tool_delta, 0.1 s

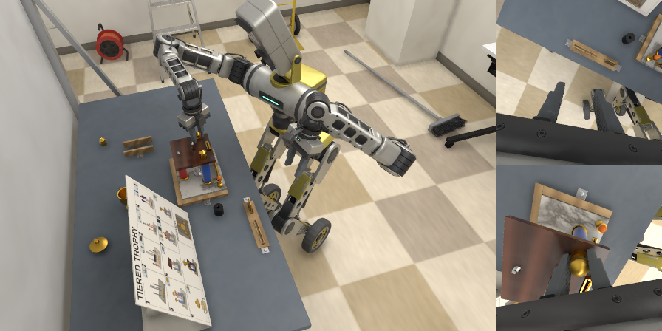R -224 939 1034, 0 100 0, 67 0 74, 25. L 104 812 748, -26 95 -15, -48 0 88, 42. Base. Camera 1106, -3 73 68, 100 4 0

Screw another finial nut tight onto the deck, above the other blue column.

R500500501500500503476 L500500501 B500500500
